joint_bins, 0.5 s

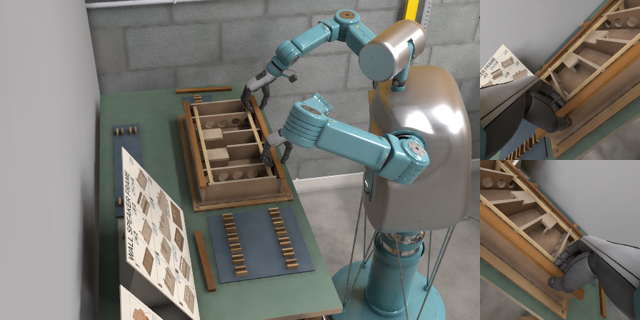R joints 120 66 -108 119 70 -54 44, 537 -255 80, 3 2 -100, 95 30 4, 25, tips 15 27 125, 21 67 125, 4 66 125. L joints 128 14 -109 126 72 -89 130, 441 47 79, 3 0 -100, -95 -30 -3, 25, tips 15 -27 125, 21 -66 125, 4 -67 126. Torso joints 214. Base. Camera 384 1507 1197, 9 -79 -61, -99 -12 1

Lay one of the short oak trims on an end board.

146 153 141 134 178 115 63 76 129 127 128 128 130 128 128 130 128 143 164 135 133 138 130 93 66 128 128 128 128 128 128 128 128 128 129 128 128 128
